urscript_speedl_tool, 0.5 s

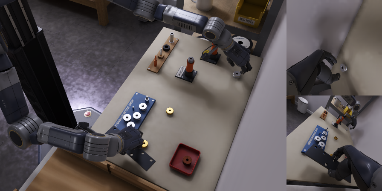R -66 910 471, 5 100 5, 67 -7 74, 40, tips 15 19 124, 23 74 125, 6 74 125, -10 43 56, -22 42 51. L 389 923 849, 29 90 31, -74 0 68, 35, tips 15 -22 124, 23 -72 125, 6 -72 125, -10 -40 66, -21 -39 60. Base. Camera 1833, -1 80 61, 100 2 0

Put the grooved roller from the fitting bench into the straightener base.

speedl(in_tool([0.000, 0.000, 0.000, 0.00, 0.00, 0.00]), a=5) # right
rq_move(188) # right
set_thumb([0.000, 0.000, 0.000]) # right
set_index([0.000, 0.000, 0.000]) # right
set_middle([0.000, 0.000, 0.000]) # right
set_ring([0.000, 0.000, 0.000]) # right
set_little([0.000, 0.000, 0.000]) # right
speedl(in_tool([0.026, -0.007, 0.072, 0.00, 0.00, 0.00]), a=5) # left
rq_move(132) # left
set_thumb([0.000, 0.006, 0.000]) # left
set_index([0.000, -0.006, 0.000]) # left
set_middle([0.001, -0.005, 0.000]) # left
set_ring([0.000, 0.000, 0.000]) # left
set_little([0.000, 0.000, 0.000]) # left
set_base([0.000, 0.000, 0.000])
